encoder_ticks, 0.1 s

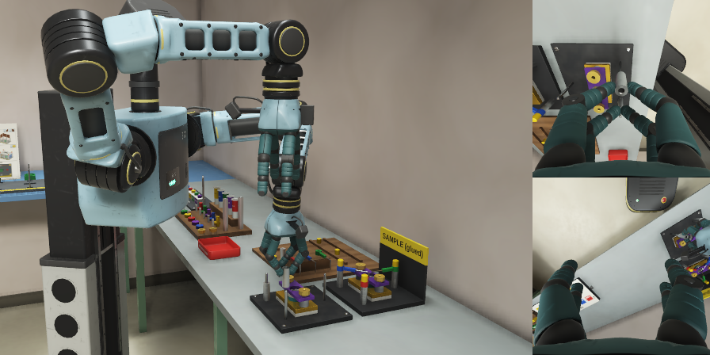R joints -10 132 31 109 -45 90 125, 389 -272 381, 0 0 -100, 0 100 0, 112, tips 19 -66 131, 19 66 131, -19 66 131, -19 -66 131. L joints 99 12 -105 104 -81 80 -59, 361 -9 131, -6 8 -99, -85 -53 1, 11, tips 19 14 131, 19 -14 131, -19 -7 129, -19 7 129. Torso joints 664. Base. Camera 509 -1156 566, -16 97 -20, 99 16 1
1938,3551,2406,3291,1533,3077,3471,112,19,-66,131,19,66,131,-19,66,131,-19,-66,131,3169,2188,854,3226,1123,2961,1373,11,19,14,131,19,-14,131,-19,-7,129,-19,7,129,664,0,0,2048

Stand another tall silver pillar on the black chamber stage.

1938,3551,2406,3291,1533,3077,3471,112,19,-66,131,19,66,131,-19,66,131,-19,-66,131,3164,2191,851,3225,1120,2955,1369,0,19,8,130,19,-5,128,-19,-5,128,-19,4,128,664,0,0,2048
